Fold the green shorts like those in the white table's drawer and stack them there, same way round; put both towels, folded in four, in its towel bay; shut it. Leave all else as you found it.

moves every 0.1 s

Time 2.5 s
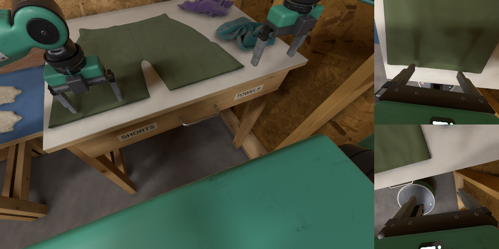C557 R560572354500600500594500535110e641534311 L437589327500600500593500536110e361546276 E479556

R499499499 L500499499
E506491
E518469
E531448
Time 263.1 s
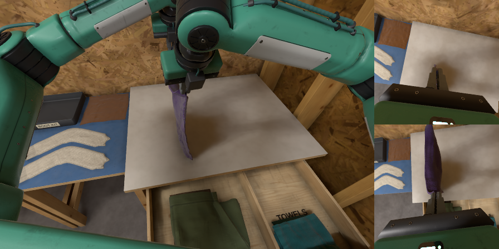C547 R497562340487588545596500528003e594540321 L485562400491589544598500519004e411543337 E507547

R486482497 L486482497
R485484496e486481500 L485484497
R485484496e487474497 L485484496
R485484495e488478497 L485483495
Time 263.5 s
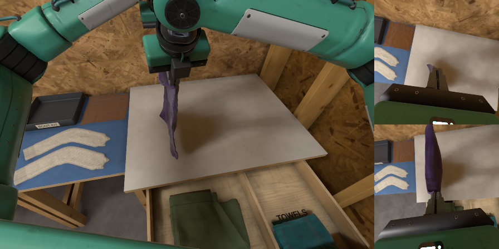C547 R490555339487588545596500528003e588531321 L478555399492589544598500519004e406540335 E507547

R486483495e485486499 L486483495
R486483496 L486483496
R486485496 L486485496
R487490496 L487490496e491493495
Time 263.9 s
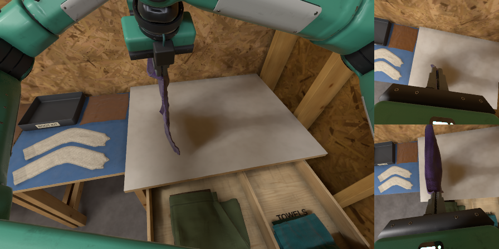C547 R484549337487588545596500528003e581525320 L471549398492589544598500519004e402537333 E507547

R487495496 L488494496501500501500e490491494
R488497496 L488496496e488493493
R488497496 L488497496e490495494
R489497497 L488497496e491498495
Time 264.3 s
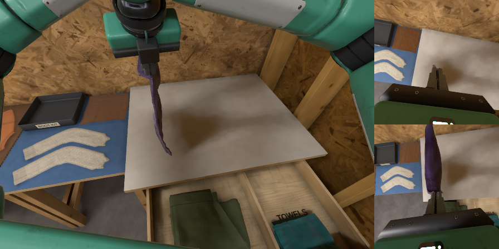C547 R478548336487588545596500528003e575523321 L466547397491589545598500520004e396534330 E507547

R490497496 L490498496
R494498497 L494498497
hold
hold
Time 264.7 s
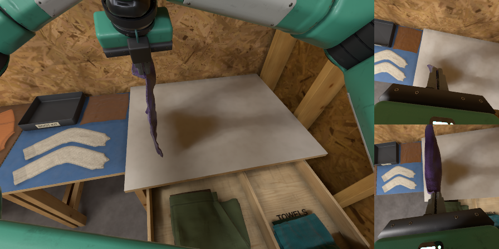C547 R475547336487588545596500528003e572522321 L463547396491589545598500519004e394534328 E507547

hold
hold
hold
hold
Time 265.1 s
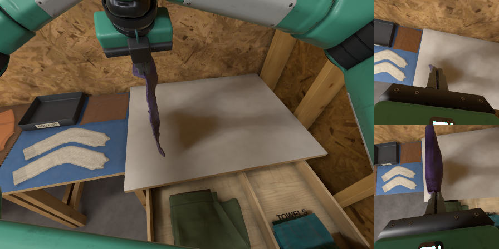C547 R475547336487588545596500528003e572522321 L463547396491589545598500519004e394534328 E507547

L502498498
hold
hold
hold
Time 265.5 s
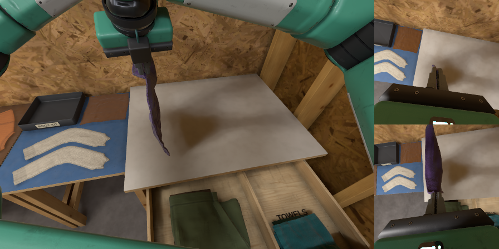C547 R475547336487588545596500528003e572522321 L463547396491589545598500519004e394534328 E507547

hold
hold
hold
hold
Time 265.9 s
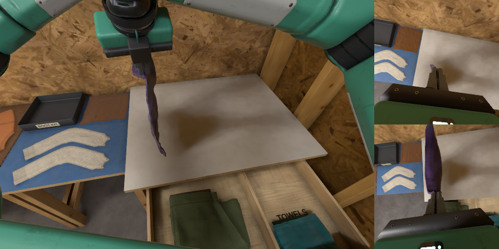C547 R475547336487588545596500528003e572522321 L463547396491589545598500519004e394534328 E507547

hold
hold
hold
hold
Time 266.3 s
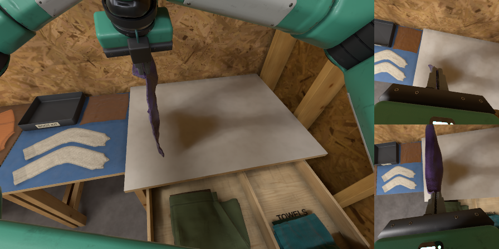C547 R475547336487588545596500528003e572522321 L463547396491589545598500519004e394534328 E507547

hold
hold
hold
hold
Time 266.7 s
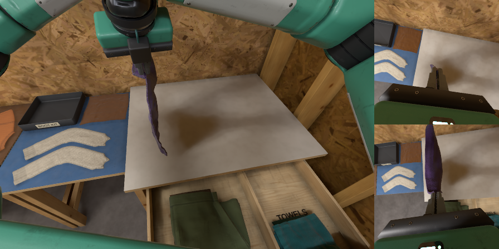C547 R475547336487588545596500528003e572522321 L463547396491589545598500519004e394534328 E507547

hold
hold
hold
hold
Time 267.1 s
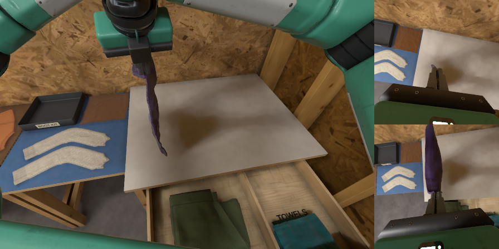C547 R475547336487588545596500528003e572522321 L463547396491589545598500519004e394534328 E507547

hold
hold
hold
hold
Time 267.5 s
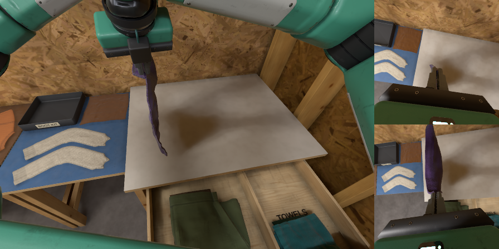C547 R475547336487588545596500528003e572522321 L463547396491589545598500519004e394534328 E507547

hold
hold
hold
hold
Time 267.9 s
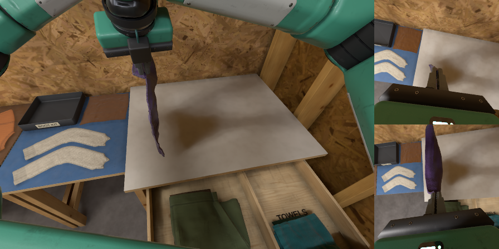C547 R475547336487588545596500528003e572522321 L463547396491589545598500519004e394534328 E507547

hold
hold
hold
hold
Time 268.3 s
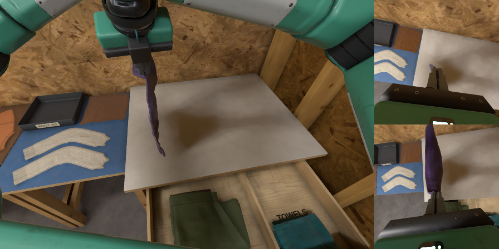C547 R475547336487588545596500528003e572522321 L463547396491589545598500519004e394534328 E507547

hold
hold
hold
hold
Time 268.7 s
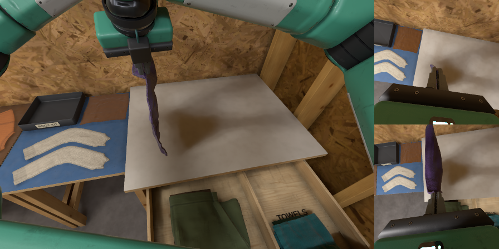C547 R475547336487588545596500528003e572522321 L463547396491589545598500519004e394534328 E507547

hold
hold
hold
hold
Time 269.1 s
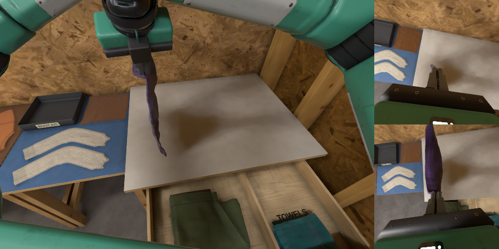C547 R475547336487588545596500528003e572522321 L463547396491589545598500519004e394534328 E507547

hold
hold
hold
hold
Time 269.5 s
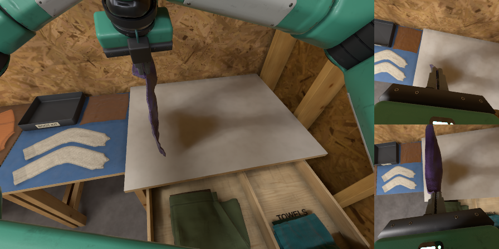C547 R475547336487588545596500528003e572522321 L463547396491589545598500519004e394534328 E507547

hold
hold
hold
hold
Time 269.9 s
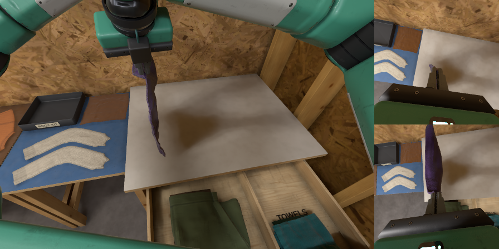C547 R475547336487588545596500528003e572522321 L463547396491589545598500519004e394534328 E507547

R499506498 L499506498
R496513497 L496513497
R495516497 L495516497
R495516498 L495516498
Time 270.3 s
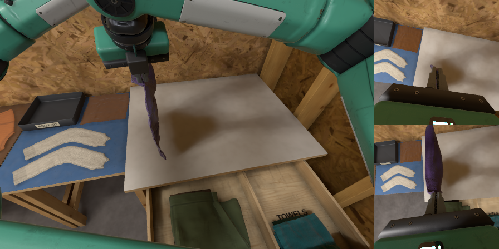C547 R473553335487588545596500528003e571525322 L461553395491589545598500519004e392537328 E507547

R496516498 L495516498
R497516497 L497515497
R502517498 L502515498
R506517499 L506516499
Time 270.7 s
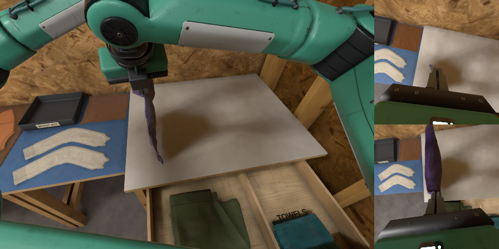C547 R473561335487588545596500528003e571529323 L461561395491589545598500519004e389541327 E507547

R509516500 L508517500e503506503
R510516500 L509517500e504504503
R513516500 L513515500499500500500
R516515501 L517514501
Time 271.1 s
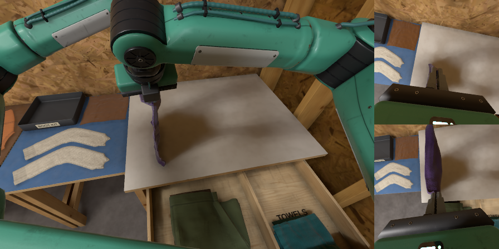C547 R477568336487588545596500528003e575534324 L465568396491589544598500520004e391543329 E507547

R519514502499500499500 L520514502
R520514502 L520514502500500500500
R519514502e520508498 L519513502
R518514502499500500500 L518513502499500500500
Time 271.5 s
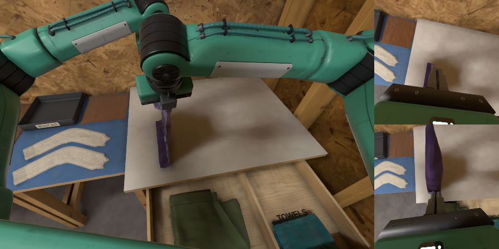C547 R485575338487589544596500528003e583538323 L473575398491590543598500520004e397546332 E507547

R518514501 L518514501
R519515502 L518515502
R519516502 L519516502
R519516502 L519515502
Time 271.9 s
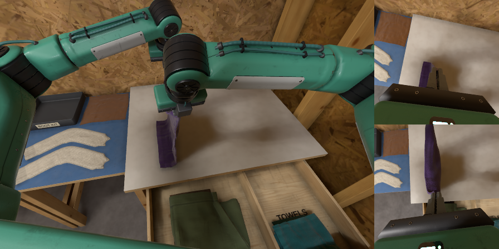C547 R493583339487589543596500528003e591543322 L481583399491590543598501520004e403549335 E507547

R519515502499500500500 L519515501500500499500
R518515501 L518515501
R518515501 L518515502500500500500
R518516502 L518515502e519505506
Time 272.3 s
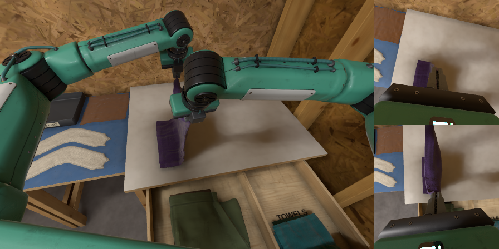C547 R501590341487590543596501528003e600548320 L489590401492590542598500520004e410553338 E507547

R518516502500500499500 L518516502e517504505
R518516502 L518515502
R518516502499500500500 L517515502499500500500
R518516502 L517516502
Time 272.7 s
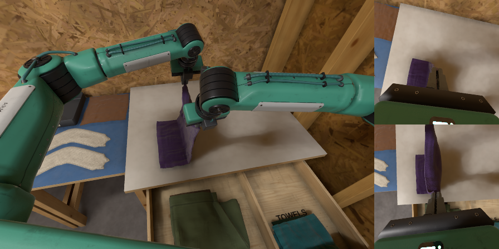C547 R509598342488590542596500528003e607554317 L497598402491591541598500520004e417556340 E507547

R518515502 L518516502
R518515502 L518515502
R518516502 L518515502
R517516502 L517516501
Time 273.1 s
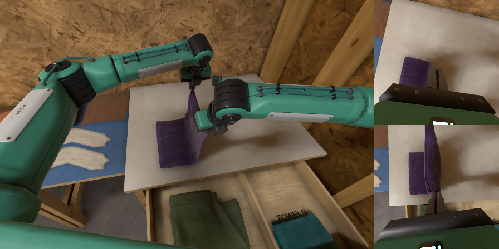C547 R517606344487590542596500528003e615559312 L505606404491591541598500520004e425560341 E507547

R517515502499500499500 L517515501500501500500
R517515502 L517515502
R517516502 L517516502499500499500
R517516502e517508488 L518515502
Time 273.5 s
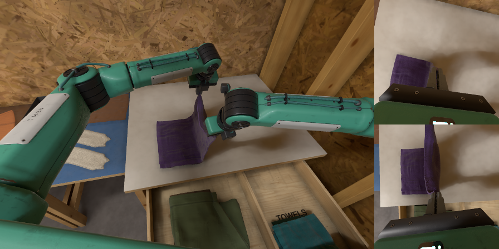C547 R525613345488591541596500528003e622563308 L513613406492591540598500520004e433564341 E507547

R518515502e516506488 L518515502e521505500
R517514502e514506489 L516514502e522505500
R509508500 L509507501e515505500
R502502499 L502502499500500500500e507502500
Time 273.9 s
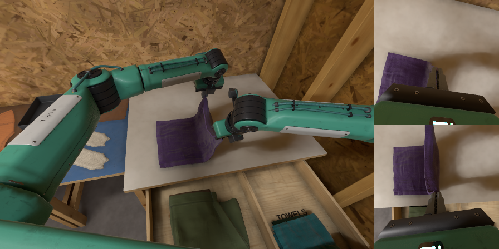C547 R530617347488590541596500528003e627564303 L518617407492591540598500520004e439566341 E507547

hold
hold
hold
hold
R499499500 L499499499
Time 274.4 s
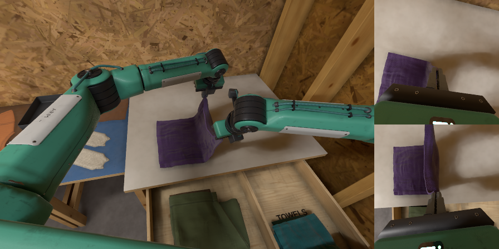C547 R530617347488590541596500528003e627564303 L518617407492591540598500520004e440565342 E507547

L498499499
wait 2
L499499499
hold
R496499498 L496499499
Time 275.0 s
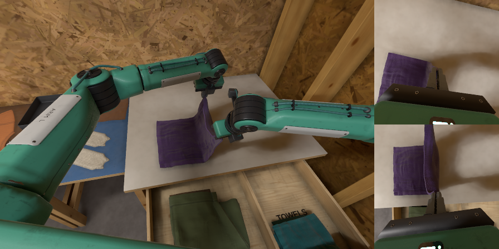C547 R530617347488590541596500528003e627564303 L518617407492591540598500520004e440566342 E507547

R489498498 L489498498
R483497498 L483497498
R481497498 L481497498
R481497497 L482497497
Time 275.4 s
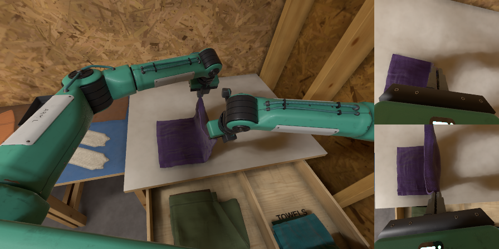C547 R524617346488590541596500528003e622565307 L512617406492591540598500519004e434566341 E507547

R483497497 L482497497
R483499497 L482498498
R482501497499500500500 L482501498499500500500
R481503497 L481503498
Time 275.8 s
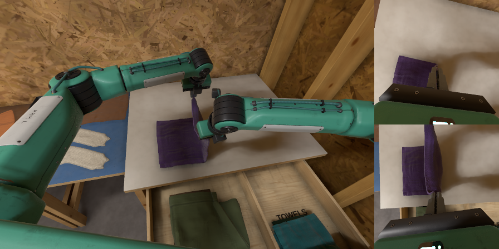C547 R517617345488591540596500528003e615565312 L505617406492591540598500519004e426566341 E507547

R481504497e483501510 L481503498499500500500
R482504497 L481503498499500500500
R482504497 L482504497499500500500e487499498
R482504497499500500500 L482504497499500500500
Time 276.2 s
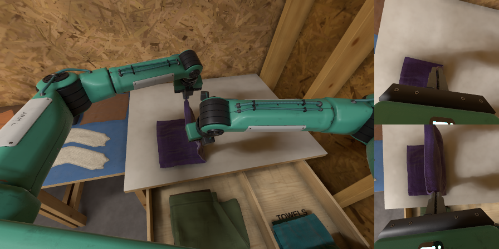C547 R509619344489591540596500528003e608566316 L496619405493592538598500519004e419567339 E507547

R482504497 L481503498499500500500
R482505497 L482505498
R483508497 L483508498499500500500
R484510497 L484509498
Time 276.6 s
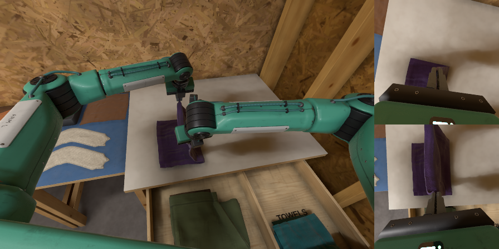C547 R501622344489591539596500528003e600569319 L489622404493593537598500519004e412568338 E507547

R484511498 L484510498
R484510498 L485510498
R484510497e486506504 L484510498
R485511497e485505504 L484511498
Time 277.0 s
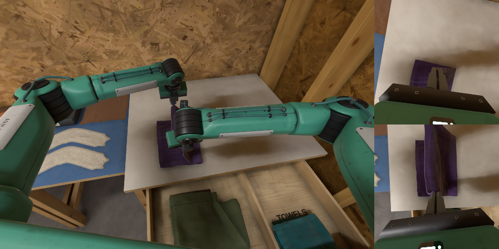C547 R494627343489591539596500528003e593572321 L481627404493593537598500519004e406571335 E507547

R485511497 L484511498
R485511498 L486511498
R488512498 L487512498
R490514498 L489515498
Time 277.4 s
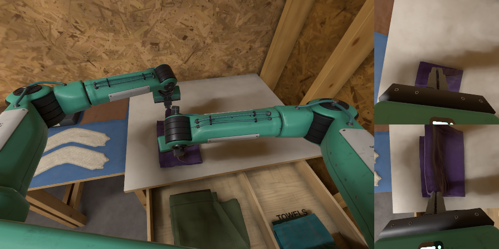C547 R487632342489591539596500528003e586575323 L475632404493593537598500519004e401573333 E507547

R491515498 L490515498e495504497
R490515497 L490514498
R490515497 L490514499
R490516498 L490515499
